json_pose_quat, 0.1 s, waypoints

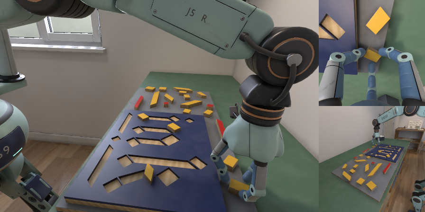R 677 -10 40, 0 0 -100, 94 -35 0, 35, tips 0 -25 147, 22 13 146, -22 13 146. Base. Camera 559 -284 324, -16 89 -43, 98 19 2
{"arm": {"position": [0.677, -0.010, 0.040], "rotation": [0.002, 0.821, 0.572, 0.001], "gripper": 0.035, "thumb": [0.000, -0.025, 0.147], "index": [0.022, 0.013, 0.146], "middle": [-0.022, 0.013, 0.146]}, "base": [0.000, 0.000, 0.000]}

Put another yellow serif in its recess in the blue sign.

{"arm": {"position": [0.677, -0.010, 0.033], "rotation": [0.001, 0.821, 0.571, -0.003], "gripper": 0.036, "thumb": [0.000, -0.026, 0.147], "index": [0.022, 0.013, 0.147], "middle": [-0.021, 0.013, 0.146]}}
